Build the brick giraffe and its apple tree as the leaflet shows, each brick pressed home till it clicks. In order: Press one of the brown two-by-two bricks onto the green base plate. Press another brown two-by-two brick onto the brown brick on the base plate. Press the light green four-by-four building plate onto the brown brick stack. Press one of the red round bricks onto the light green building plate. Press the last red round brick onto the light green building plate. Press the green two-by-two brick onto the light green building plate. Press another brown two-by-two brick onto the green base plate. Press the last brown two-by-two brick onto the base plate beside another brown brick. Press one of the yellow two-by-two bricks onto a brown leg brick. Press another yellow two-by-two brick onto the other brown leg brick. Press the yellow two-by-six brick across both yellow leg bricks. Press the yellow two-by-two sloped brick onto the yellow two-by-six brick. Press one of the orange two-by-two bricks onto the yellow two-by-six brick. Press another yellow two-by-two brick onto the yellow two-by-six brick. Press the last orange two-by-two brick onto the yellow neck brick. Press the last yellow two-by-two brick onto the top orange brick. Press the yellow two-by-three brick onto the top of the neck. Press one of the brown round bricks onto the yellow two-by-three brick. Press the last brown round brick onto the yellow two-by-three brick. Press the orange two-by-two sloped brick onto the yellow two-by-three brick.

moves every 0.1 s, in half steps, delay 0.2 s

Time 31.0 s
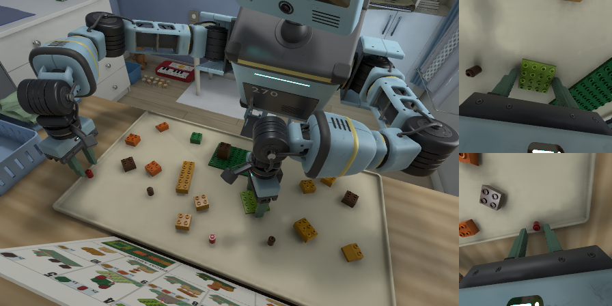C547 R418631352500600500468500405034e419575430 L528638336500600499481501598066e604584339

L500500500500500500490
L500500500500500500490
L499492502
L497482503
L491468514500506500500
L484458528501514498500
L472454552501520498500
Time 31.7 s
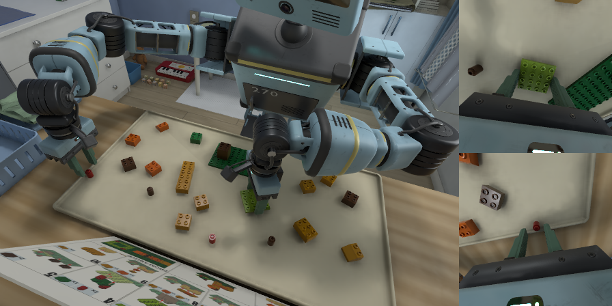C547 R418632352500600500468500405034e419575430 L528635336500600499481501598063e604582339

L463456570500524500500e457472511
L455462582500526500500e449472515
L451468587500526500500e441478518
L449476593503528500500e434482523
L452484590503526500500
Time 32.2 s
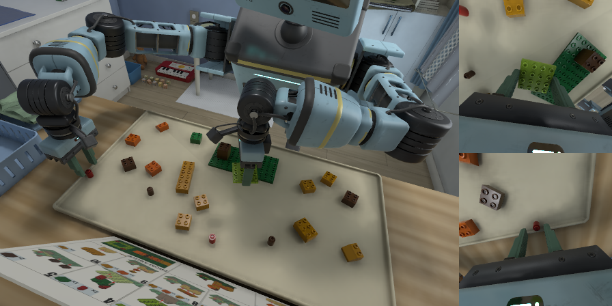C547 R418632352500600500468500405034e419576429 L518623353500600499502501600063e591575342

L459498575502526501500
L470508555502526501500
L484512528500520500500
L494514511500512500500
L499512502502506501500
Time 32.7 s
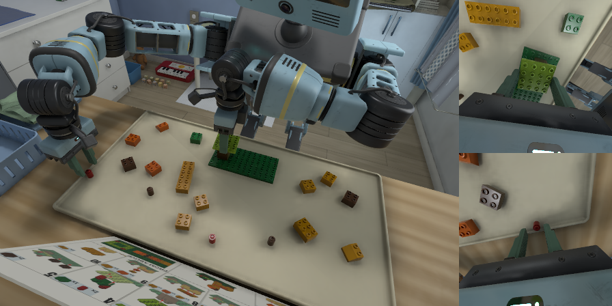C547 R418632352500600500468500405034e419575429 L507622373500600500527500596063e578574348

L500506500
hold
hold
hold
hold
hold
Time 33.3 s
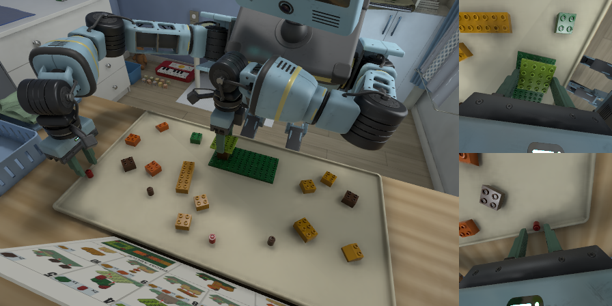C547 R418631352500600500468500405034e419575430 L507624374500600500531500595063e578576347

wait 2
L501504498498500499500
L504508498
L501508498
L498506499
L497506500
L497506500
L500508500
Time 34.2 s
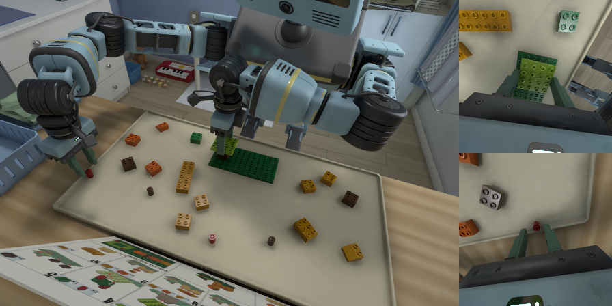C547 R418632352500600500468500405034e419575430 L507625373500600500531500595063e578576347

L500510500
L500514500500500500500
L502518501
hold
L502514501
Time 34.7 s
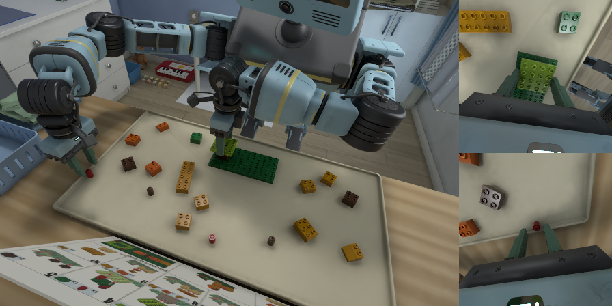C547 R418631352500600500468500405034e419575430 L507627373500600499531501595063e578577347

hold
hold
R497506497500500500494 L500506500
R495514496 L502500501500500500512
R497520497
R500520500500500500496 L500498500
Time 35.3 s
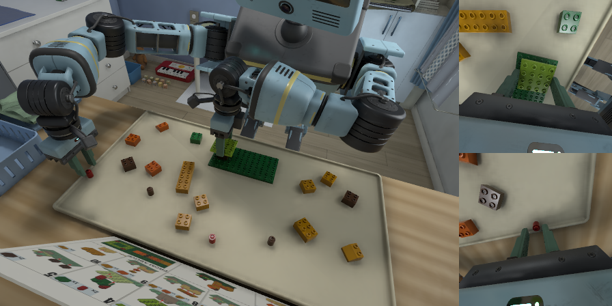C547 R417633352500600500468500405028e419576429 L507627374500600499531501595064e578577347

R502514501
R500508500
hold
hold
R500500500500500500476
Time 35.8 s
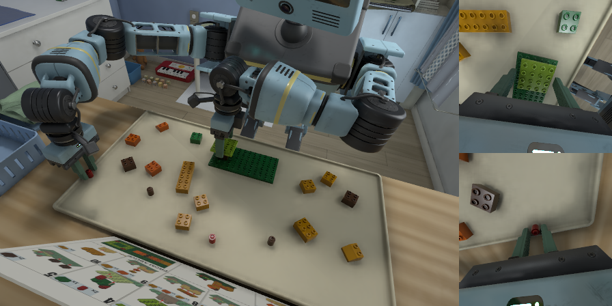C547 R417636352500600500468500405024e419577429 L507627374500600499531501595075e578577347

hold
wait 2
R500498500 L501498498
R500492500 L504482498
R504484501 L511466496e511476499
R521472507 L536466485500502500500e536478488
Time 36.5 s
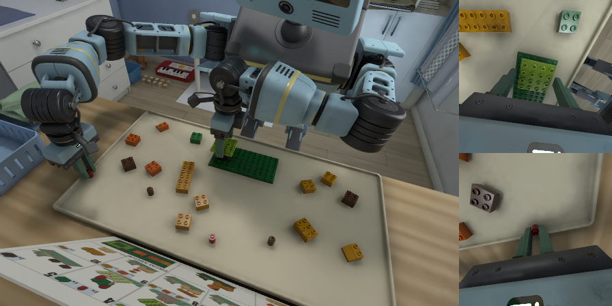C547 R417636352500600500468500405015e419577429 L507626373500600499531501595075e579576347

R540464515 L562472476500506500477e556488479
R563462521 L581480468500508500500e576494474
R581466531 L590486463500510500500e589498475
R588472534 L592494461501510498500e590506479
R591476534 L592498461501510498500e596508484
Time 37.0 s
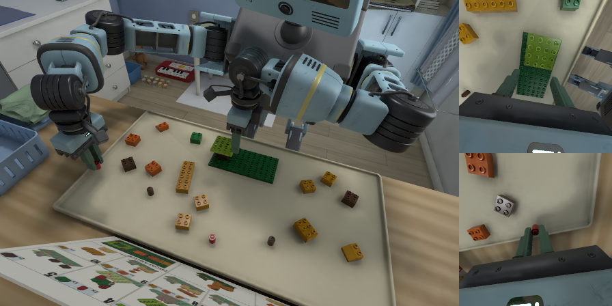C547 R428627355500600499468499405015e418573433 L522618367499600499535501594052e596573342

R594478534 L593500463500510500500
R598480535502498501500 L593502463500510500500
R596484535e510476490 L590506463501510498500
R594484534 L592506461501510498500
R596486535e511488480 L593508463500510500500
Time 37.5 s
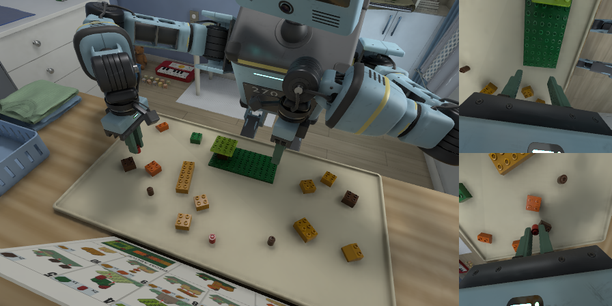C547 R454621365499600500469500405015e420568434 L547618357499600500544501590052e623577339

R598488535e513500469 L592510464500510500500
R597490533e521490463 L590512463498510499500
R597492533 L590516460498510499500
R598494535 L592522461500508500500e589518543
R594498534e532494449 L586526465500508500500e581514546
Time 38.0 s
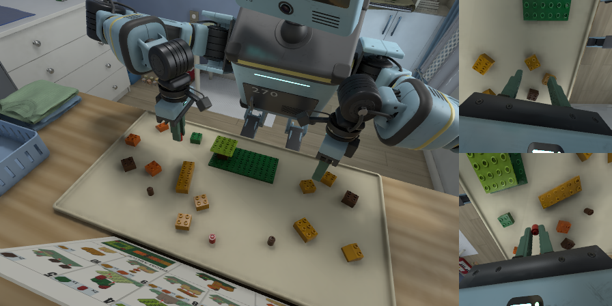C547 R481618375500600500469500405015e425564425 L573621347500600500552500585052e650583346

R578502528e530502452 L567532472500510500500
R556508520500498500500 L545532480500510500500
R532512511 L523526491498506499500
R515514504 L507516498498504499500
R504510501 L500508500
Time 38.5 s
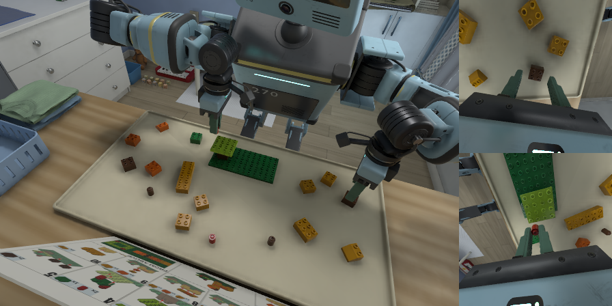C547 R502618382499600500470500405015e432562414 L591629339500600500560500580052e665587355

R498506499
hold
hold
hold
hold
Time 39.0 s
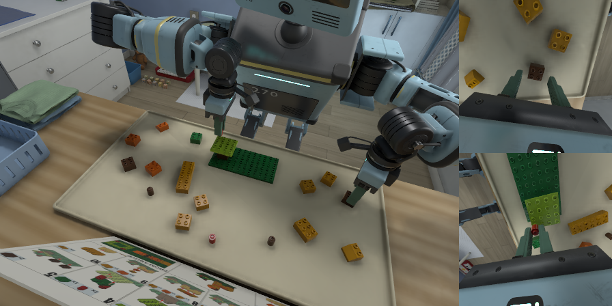C547 R503620382500600500470500405015e432563413 L592630339500600500561500580052e666588355

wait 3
R502504501498500499500
R503508500497500497500
R500508500
R499506502
R499506502
R499506502
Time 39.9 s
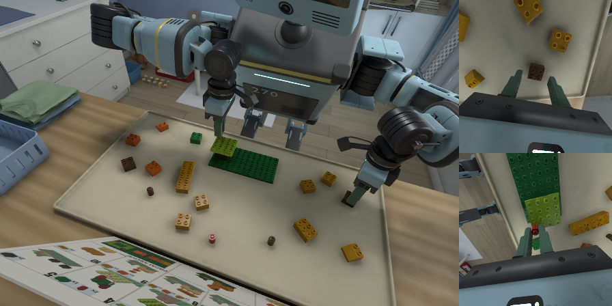C547 R503621383501600499470499405015e432564414 L592630339500600500561500580052e666588355

R500504500
R500504500
hold
hold
R500506500
R500508500
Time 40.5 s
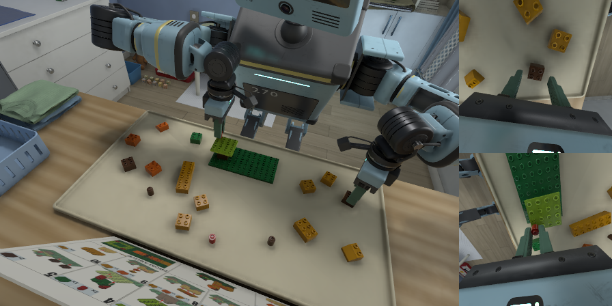C547 R503622383501600499470499405015e431565414 L592630340500600500561500580052e666588355

hold
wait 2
R500504500
R500506500
hold
hold
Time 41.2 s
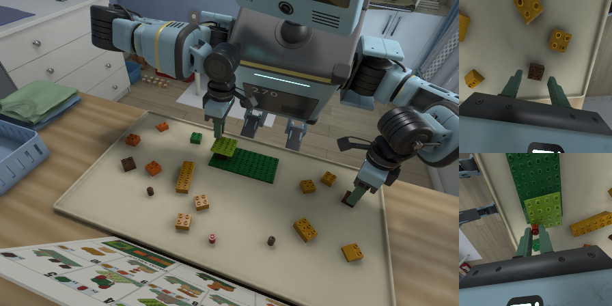C547 R503623383501600499470499405015e431565414 L592630340500600500561500580052e666588355

R500502500
R500500500501500498512
hold
R500500500500500500500
hold
R500496500
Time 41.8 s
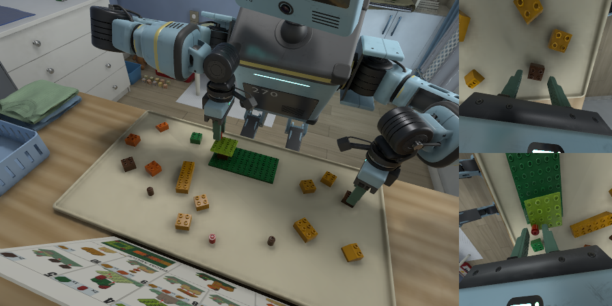C547 R503623383502600499470500405027e431565414 L592630339500600500561500580052e666588355

R500480500
R501464496
R500464474
R501472449500500500509
R500486425e524494474
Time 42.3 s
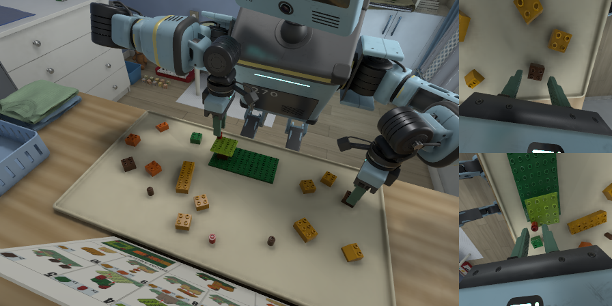C547 R503617380501600499470500405027e432563414 L592630340500600499561500580052e666588355

R499498413e532500464
R498504408e534510458
R498508405500502500500e537510458
R498510408
R500512406
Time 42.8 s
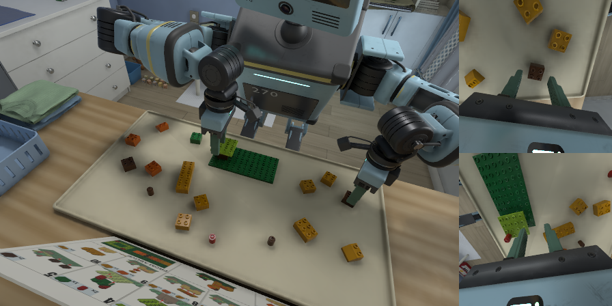C547 R503616357501600500469500405036e441564404 L592630339500600500561500580052e666588355

R500512406499500502500
R500514406
R500518406
R498522408
R498524408
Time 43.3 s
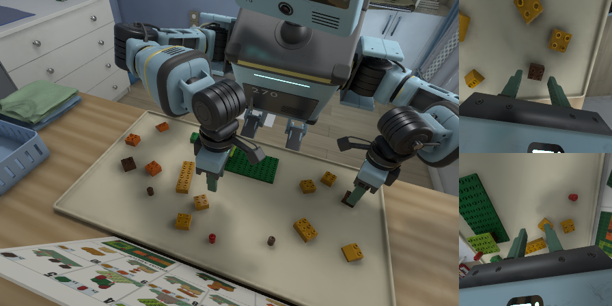C547 R503620331501600500469501405036e454569392 L592630339500600499561500580052e665588355

R500530415499502502500
R501534430
R500536450
R500528474
R499518492
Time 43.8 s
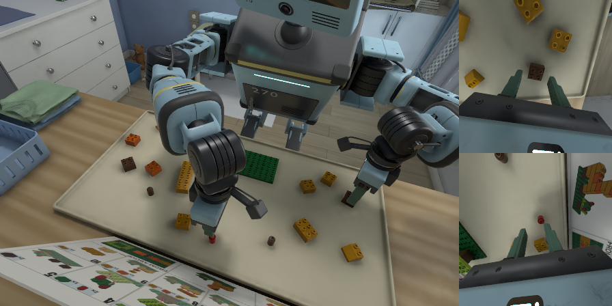C547 R502628311500600501468501405036e473576382 L592630339500600500561500580052e666588355

hold
R500502500
hold
hold
hold
hold
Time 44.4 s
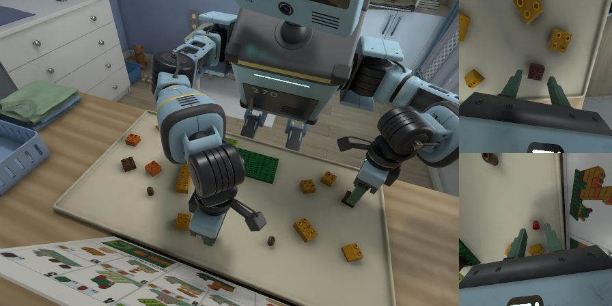C547 R502631310500600500468500405036e473578382 L592630339500600500561500580052e666588355

hold
R498514499501500498494
R498526499
R500530500500500500500
R500524500500500500494
R500516500
hold
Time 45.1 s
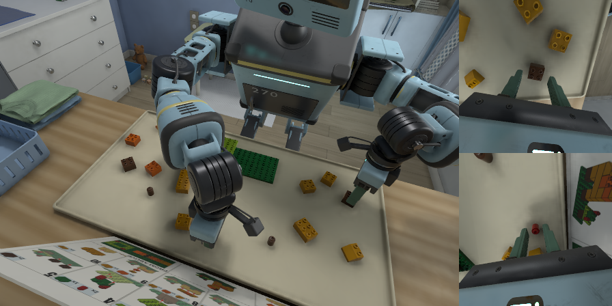C547 R502636310500600500468500405024e473581381 L592630339500600500561500580052e666588355

R500502500
R500500500500500500476
hold
R500500500
hold
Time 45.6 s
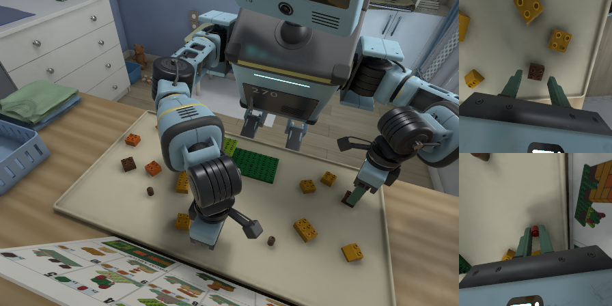C547 R502637310500600500468501405015e473581381 L592630339500600500561500580052e666588355

hold
R500492500
R500482503
R503470518
R505462538e459462521
R507460558e444462527
R511464571500500500500e439466530 L500500500
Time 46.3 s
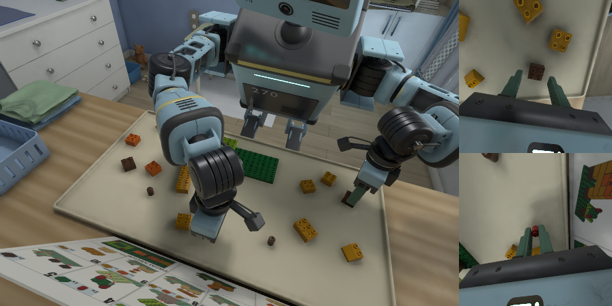C547 R503631314500600500468500405015e468576383 L592630339500600500561500580052e666588355

R512472580
R512472583
R512482583502498501500
R512482583
R514484584
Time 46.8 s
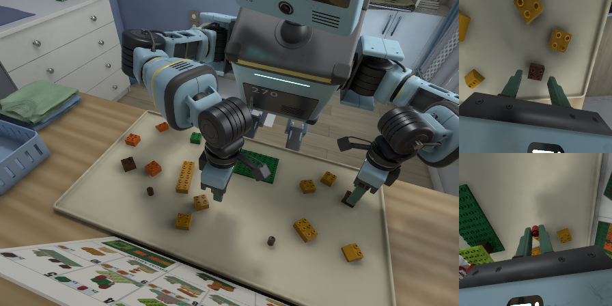C547 R506623335500600499469499405015e453569392 L592630339500600500561500580052e666588355

R514486584
R514488584e470480530
R512490583
R511496574501498498500
R511500559
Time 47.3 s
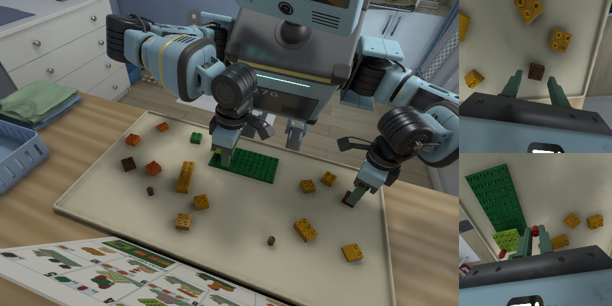C547 R510619359500600500469500405015e444564401 L592630339500600500561500580052e666588355

R508506535
R503510515
R501510506
hold
hold
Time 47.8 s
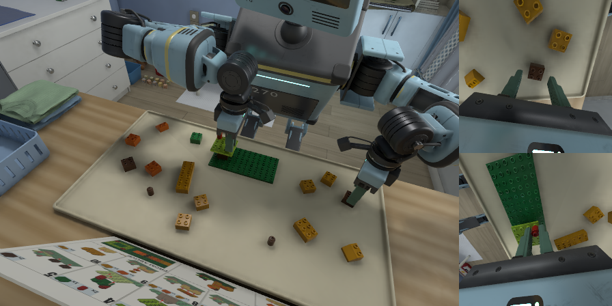C547 R511621368501600500470500405015e442564403 L592630339500600500561500580052e666588355

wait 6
R501506498
R503510497
R500510497
R497506500
R497506503
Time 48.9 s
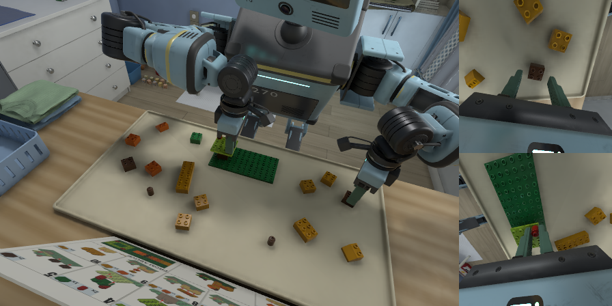C547 R511623367501600500470500405015e442565402 L592630339500600500561500580052e666588355

hold
R500504500
R501506498
hold
hold
